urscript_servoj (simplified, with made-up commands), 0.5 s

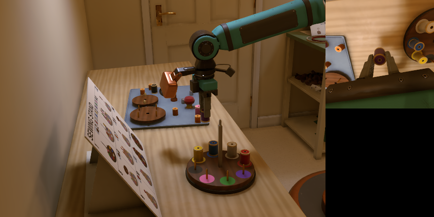R joints 27 0 104 0 76 -11, 587 -264 118, 0 0 -100, 26 96 0, 28. Camera 1229 633 601, -44 -81 -39, -87 50 -6
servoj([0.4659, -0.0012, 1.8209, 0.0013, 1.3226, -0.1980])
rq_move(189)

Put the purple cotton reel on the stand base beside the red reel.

servoj([0.2215, -0.0368, 1.8504, 0.0021, 1.3295, 0.0462])
rq_move(203)
